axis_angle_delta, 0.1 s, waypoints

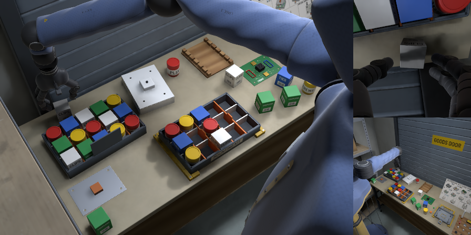R 1011 -157 96, 9 -5 -99, 56 83 0, 72, tips 0 -48 176, 15 46 178, -15 46 178. Base. Camera 125 452 1268, 32 -52 -79, -85 -52 0

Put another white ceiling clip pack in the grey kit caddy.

position: 0.1 0.0 0.1; gripper: 6.8; thumb: 0.0 0.4 0.0; index: 0.0 -0.3 0.0; middle: 0.0 -0.3 0.0
base: 0.0 0.0 0.0
